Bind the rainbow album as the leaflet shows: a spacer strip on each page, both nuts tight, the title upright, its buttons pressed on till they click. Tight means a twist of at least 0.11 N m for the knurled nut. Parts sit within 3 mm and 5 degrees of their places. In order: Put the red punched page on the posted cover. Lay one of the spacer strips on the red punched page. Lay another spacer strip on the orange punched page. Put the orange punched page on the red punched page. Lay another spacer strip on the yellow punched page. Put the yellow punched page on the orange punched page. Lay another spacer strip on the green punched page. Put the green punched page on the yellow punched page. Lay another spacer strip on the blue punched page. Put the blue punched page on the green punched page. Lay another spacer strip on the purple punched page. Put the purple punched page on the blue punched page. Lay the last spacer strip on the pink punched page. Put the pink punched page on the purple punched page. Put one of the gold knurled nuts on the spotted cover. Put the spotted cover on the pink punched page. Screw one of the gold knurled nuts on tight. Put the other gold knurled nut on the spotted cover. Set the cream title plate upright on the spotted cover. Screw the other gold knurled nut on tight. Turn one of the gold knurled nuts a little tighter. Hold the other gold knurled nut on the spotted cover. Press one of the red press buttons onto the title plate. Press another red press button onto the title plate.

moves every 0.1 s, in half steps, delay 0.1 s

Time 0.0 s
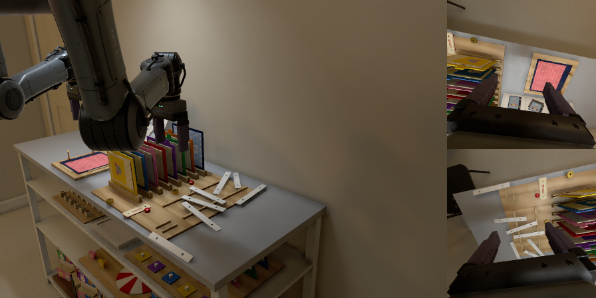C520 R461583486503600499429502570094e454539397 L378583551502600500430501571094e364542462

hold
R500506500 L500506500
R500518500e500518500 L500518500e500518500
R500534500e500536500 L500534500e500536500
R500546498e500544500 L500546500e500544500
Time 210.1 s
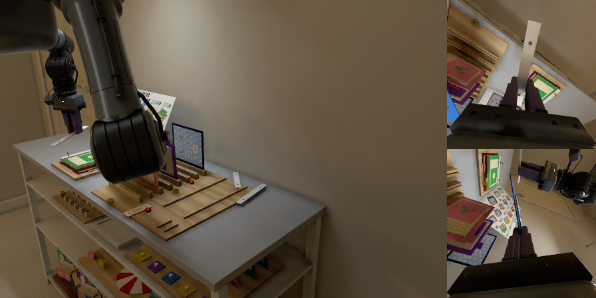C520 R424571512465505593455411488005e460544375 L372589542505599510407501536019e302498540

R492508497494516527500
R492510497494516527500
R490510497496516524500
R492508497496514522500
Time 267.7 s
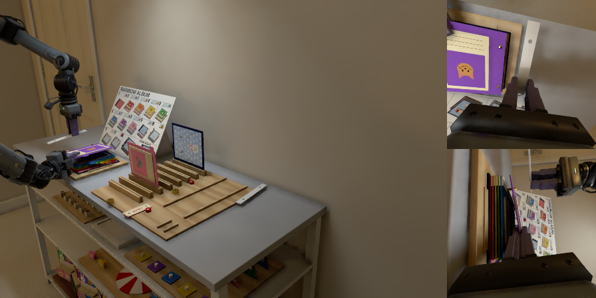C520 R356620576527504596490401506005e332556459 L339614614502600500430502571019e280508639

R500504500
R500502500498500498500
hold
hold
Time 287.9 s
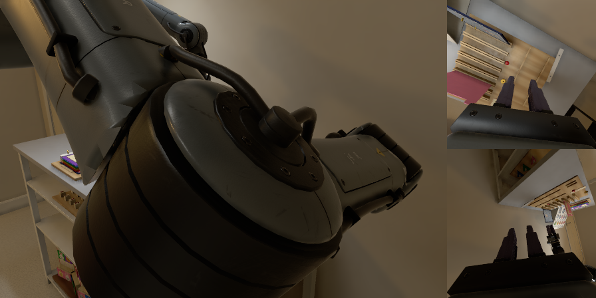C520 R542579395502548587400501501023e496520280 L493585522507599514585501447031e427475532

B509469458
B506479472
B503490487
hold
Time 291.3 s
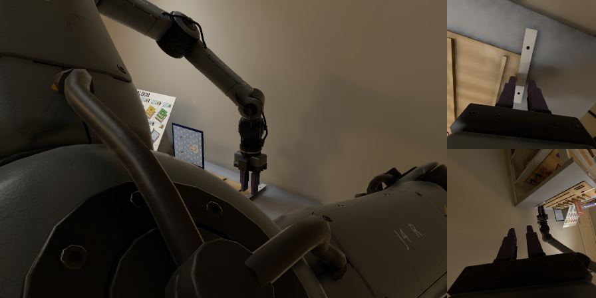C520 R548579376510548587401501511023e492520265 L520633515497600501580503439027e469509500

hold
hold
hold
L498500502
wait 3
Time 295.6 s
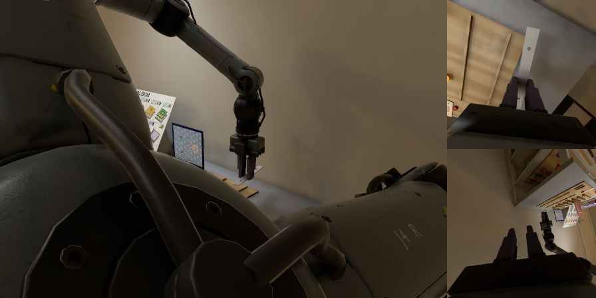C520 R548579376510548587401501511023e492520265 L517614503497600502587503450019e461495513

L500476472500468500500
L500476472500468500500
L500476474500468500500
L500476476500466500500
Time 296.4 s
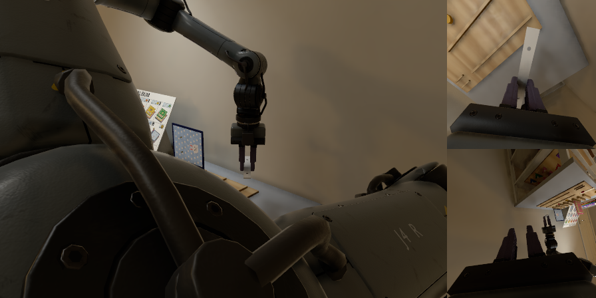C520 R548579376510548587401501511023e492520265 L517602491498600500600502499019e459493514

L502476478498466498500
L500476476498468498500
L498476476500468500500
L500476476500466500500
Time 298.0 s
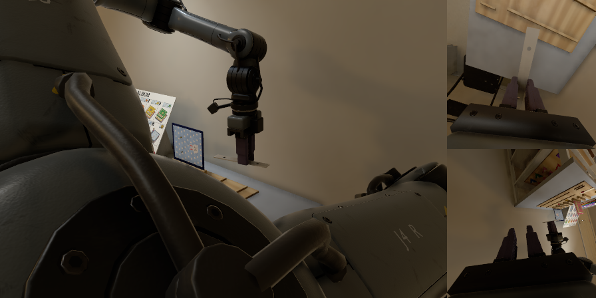C520 R548579376510548587401501511023e492520265 L513590473504600498551499586019e457496515

L494496482498468498500
L492496483500466498500e504500498
L492496481500466498500e504498498
L494498480498468498500e506494497
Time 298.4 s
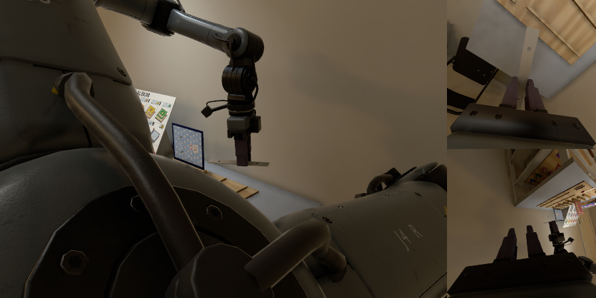C520 R548579376510548587401501511023e492520265 L512590469507600499527499596019e457496515

L492498481498468498500e510490497
L492496483500466498500e508494497
L492496483500468498500e506502496
L494498482500468496500e504506496
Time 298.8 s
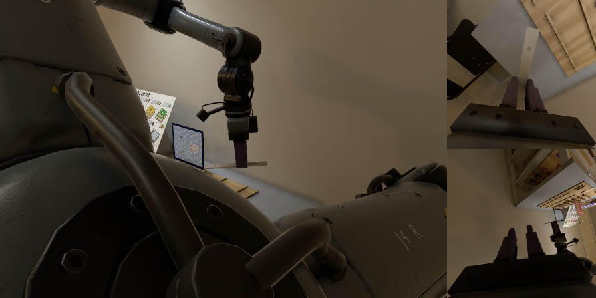C520 R548579376510548587401501511023e492520265 L510589464509600500502500600019e459495514

L493498485500468496500e506504496
L493496485498468498500e510494495
L495496486498472498500e514488495
L497496486500476498500e512492495
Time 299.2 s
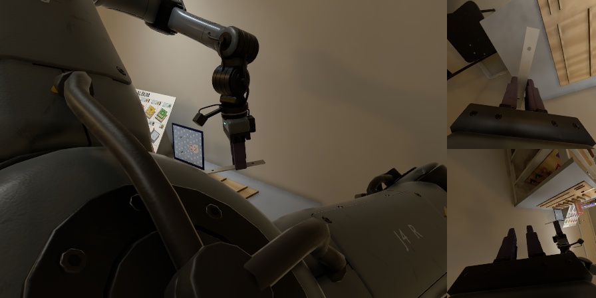C520 R548579376510548587401501511023e492520265 L508588461511599502477501597019e461495513

L497500490500484500500e508500495
L499500494500492500500
L500500498500496500500
hold
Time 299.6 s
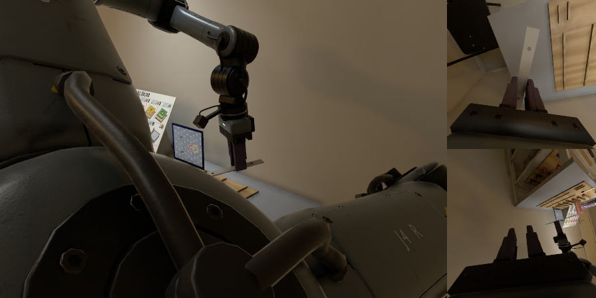C520 R548579376510548587401501511023e492520265 L507588459511599503467501595019e462495512

hold
B500501501
B498504509
B495508522
B492514537
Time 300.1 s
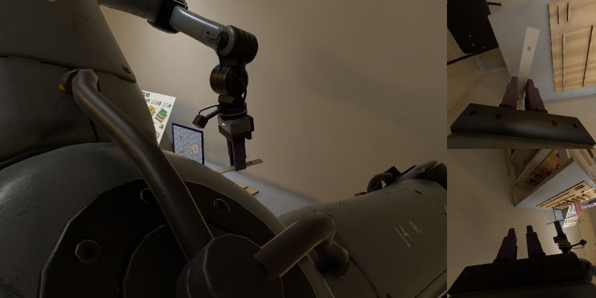C520 R548579379508548587400501509023e495520269 L505588461511599503465501594019e457495514

B489519551
B486522561
B485524566
B485525568
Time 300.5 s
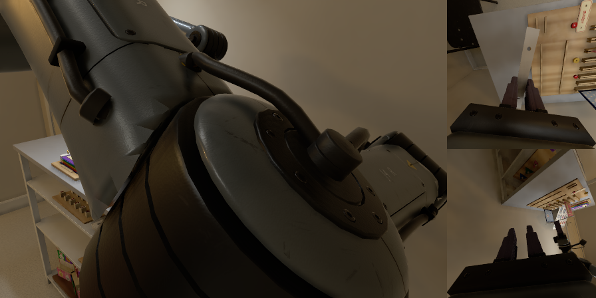C520 R540579401496548588400501495023e502520283 L487588477511599505452501588019e433495522

B485524566
B486522560
B489519551
B492514539
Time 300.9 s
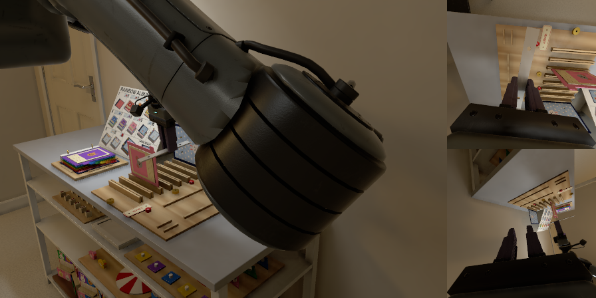C520 R523579431478548585403501475023e511520308 L456588494509599507436501576019e395495528

B495508524
B498503510
B502506509
B506514522
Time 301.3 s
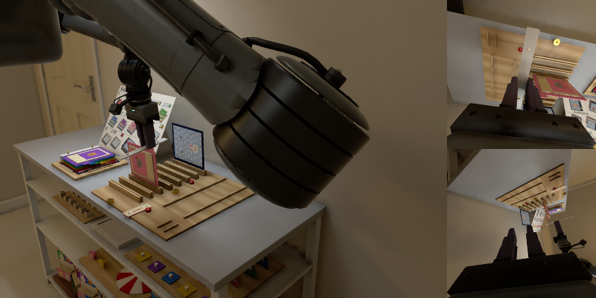C520 R515579442471549582406501466023e513520320 L443588499509599507429501571019e378495528

B510524539
B512533552
B514539561
B515542567
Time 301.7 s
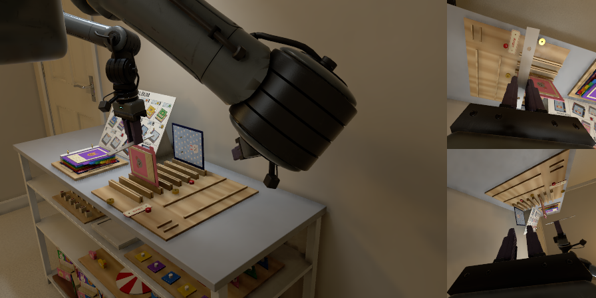C520 R503579468461548578411501455023e517520350 L424588515508599508421501561019e352495536

B515542568
B514540565
B513537559
B511531550
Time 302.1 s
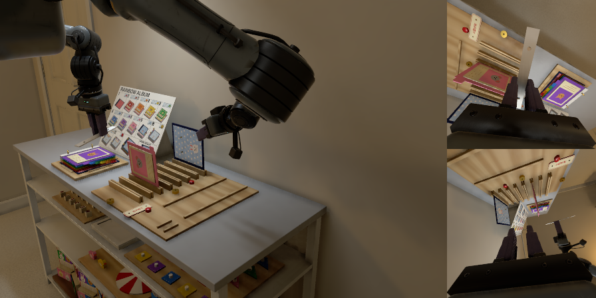C520 R476579504445548568422501437023e515520391 L389588534506599510410501543019e315495540

B508522537
B505513522
hold
hold
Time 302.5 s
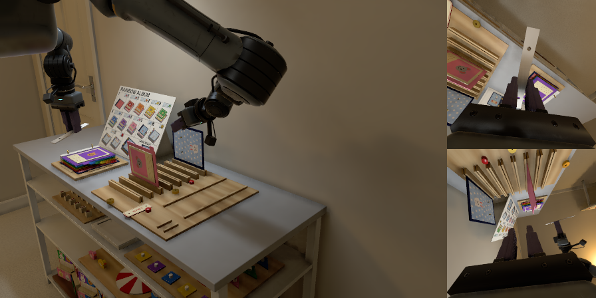C520 R461579519439548563429501430023e512520406 L371588541505599510406501534019e301495539

hold
hold
hold
hold
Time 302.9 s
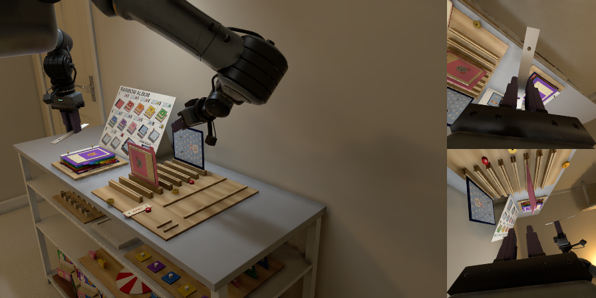C520 R462579519439548563429501430023e512520406 L372588540505599510406501534019e302495539

hold
R488516495500498500500
R473532490
R463544487500498500500
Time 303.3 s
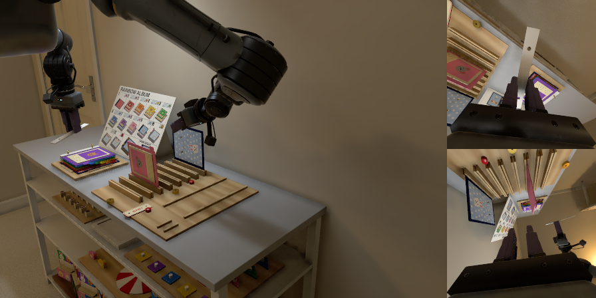C520 R460582518438548562429501429023e511522406 L372588540505599510406501534019e302495539

R461552487500496500500
R461554489500496500500
R465552493
R474546498500498500500
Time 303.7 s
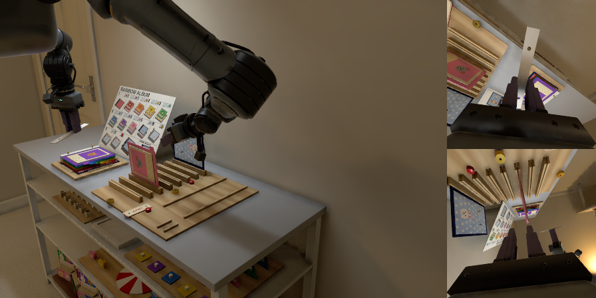C520 R452591516437548561431501428023e507527406 L372588540505599510406501534019e302495539

R480540506
R487530509
R489524509
R495516506
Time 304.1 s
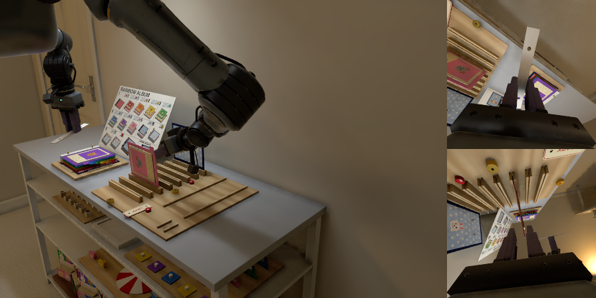C520 R447601517436548560432501427023e502534410 L372588540505599510406501534019e302495539

R498508502
R498504500
hold
hold
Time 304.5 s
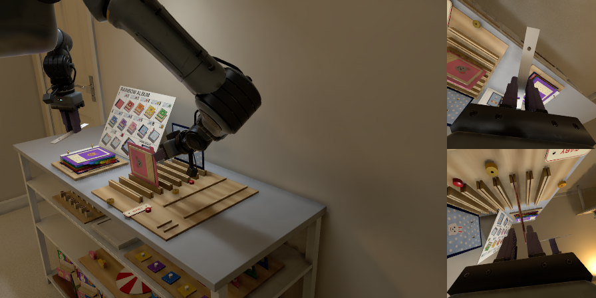C520 R447603517436548560432501427023e501534410 L372588540505599510406501534019e302495539

hold
R493506507
R483512515
R478518522
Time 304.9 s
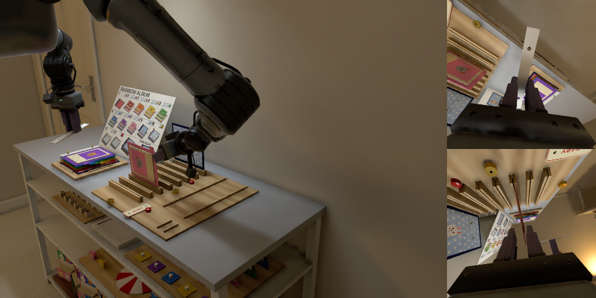C520 R445604519436548560432501427023e500536412 L372588540505599510406501534019e302495539

R476520526
R474518524
R478516520
R485512513500498498500
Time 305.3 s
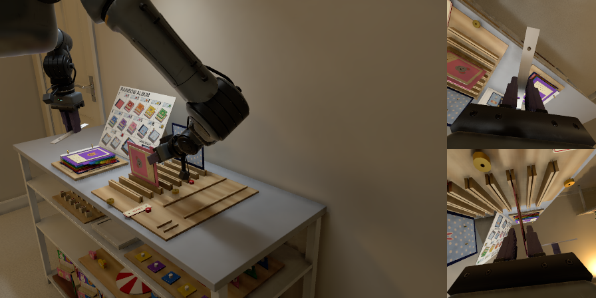C520 R440608524436548560432500427023e497539416 L372588540505599510406501534019e302495539

R493508507
R498504504500500500500
hold
R500500500
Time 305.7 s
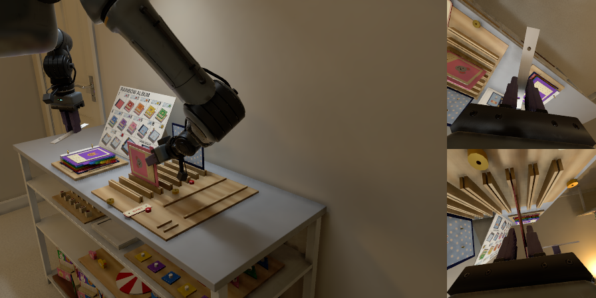C520 R438610525436548560432501426023e495541419 L372588540505599510406501534019e302495539

R500500500500500500477
hold
hold
hold
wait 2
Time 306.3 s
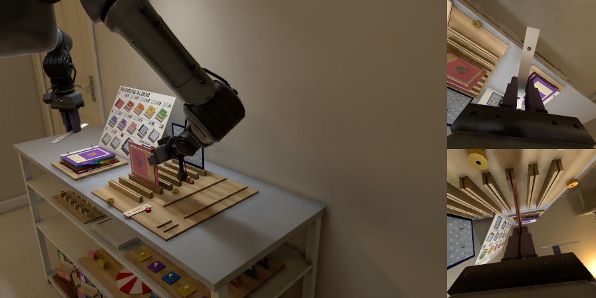C520 R438610525436548559432501426006e495541419 L372588540505599510406501534019e302495539

hold
hold
R500488500
R500474500
R500466500
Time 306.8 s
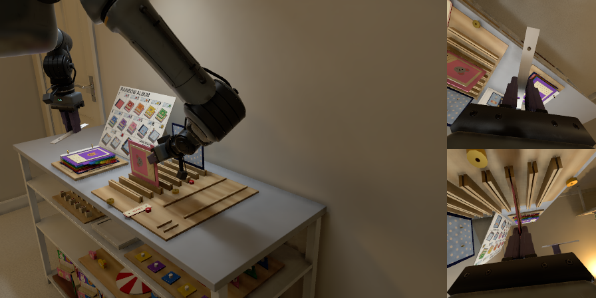C520 R438607525436549559432501426005e496540418 L372588540505599510406501534019e302495539

R500460498
R502452496
R505444494
R509436489
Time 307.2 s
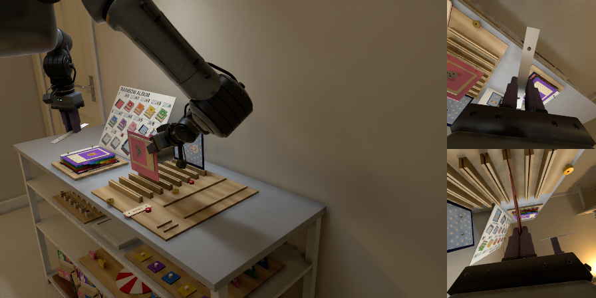C520 R439596524436549560432501427005e500537415 L372588540505599510406501534019e302495539

R513430487500500502500
R513430485500502504500
R513432487499504506500
R507446487497506510500
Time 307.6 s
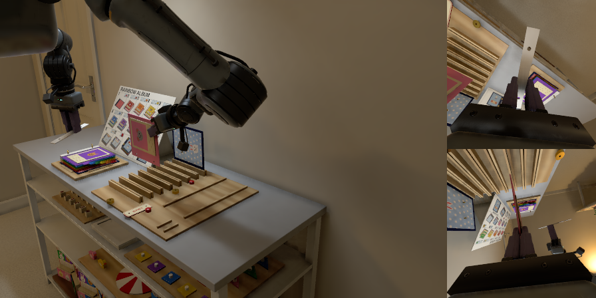C520 R442581521436548561431499428005e505530410 L372588540505599510406501534019e302495539

R501460490497508514500
R493472491498510520500
R491482493496512522500
R490490495494516525500
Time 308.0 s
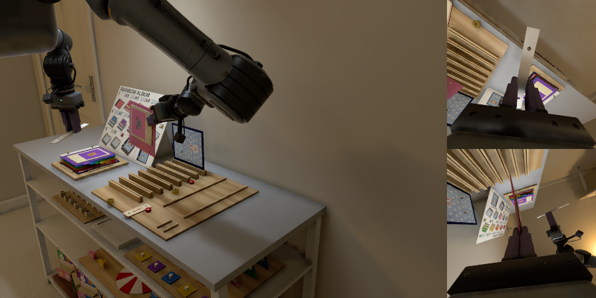C520 R441574519435541564426487434005e506529405 L372588540505599510406501534019e302495539

R486492495494516527500
R485494493494516527500
R485494493494518527500
R485494493494518529500
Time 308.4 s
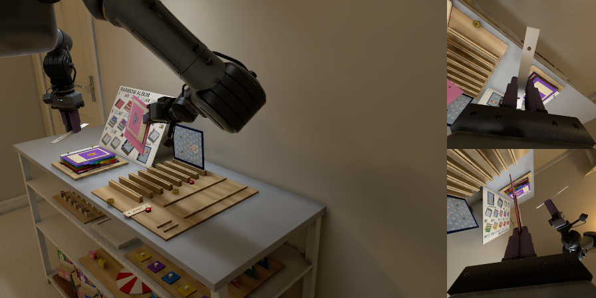C520 R437572518437531571423468445005e501532399 L372588540505599510406501534019e302495539

R485494493494516529500
R485494493494516527500
R487494493494516527500
R487496493494516527500
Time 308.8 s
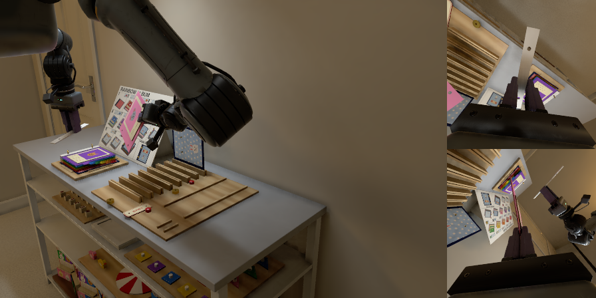C520 R434570516440521577426449457005e495535393 L372588540505599510406501534019e302495539

R487496493494516527500
R485496493494516527500
R485498493494518527500
R485500493494518529500
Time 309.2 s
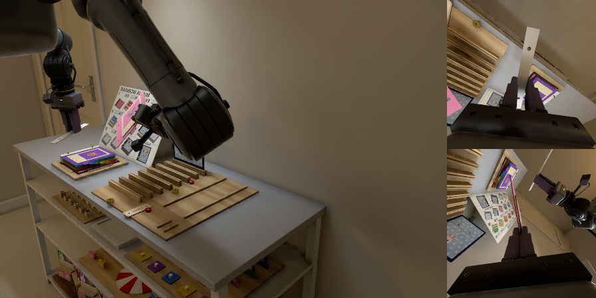C520 R431569515447513584433433469005e487539386 L372588540505599510406501534019e302495539

R485504493494516529500
R485506493494516527500e460512477
R485508491494516527500
R485508491494516527500
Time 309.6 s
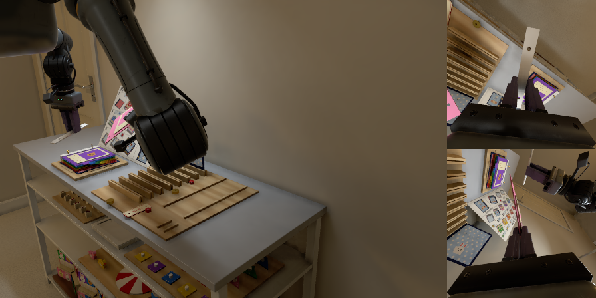C520 R428570514456507590446418480005e477542381 L372588540505599510406501534019e302495539

R483510491494518527500
R483510493494518527500
R483508491494516527500
R485508491494516527500
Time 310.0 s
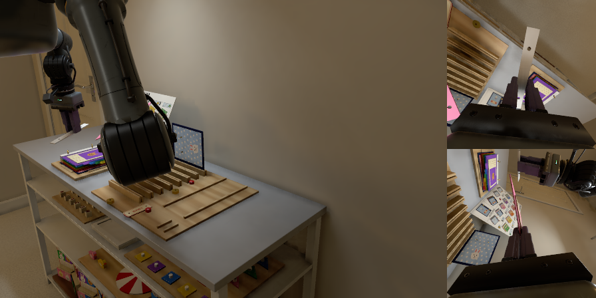C520 R425571512466504594460409489005e468544377 L372588540505599510406501534019e302495539

R487510491494516527500
R487508491494516525500
R487508493494514523500
R490508495496510518500
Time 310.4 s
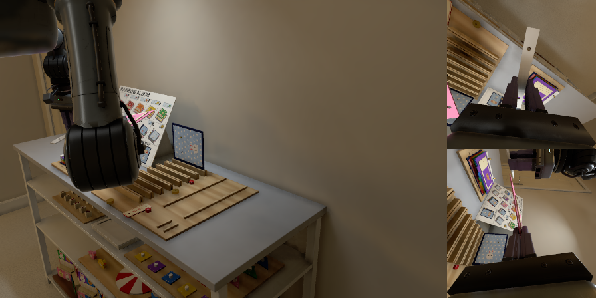C520 R422573510478503598480402499005e453545372 L372588540505599510406501534019e302495539

R494506497497508514500
R496504496499506510500
R496502496499504506500
hold
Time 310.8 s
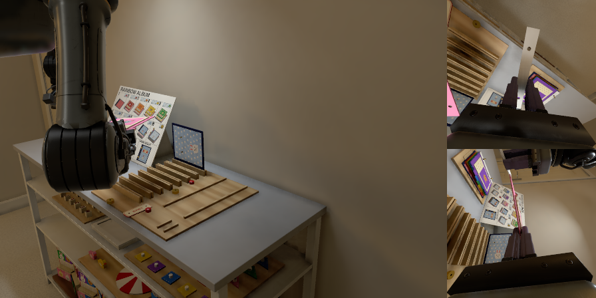C520 R421574510483503598488401501005e448545371 L372588540505599510406501534019e302495539

hold
hold
B500502499
B502507496
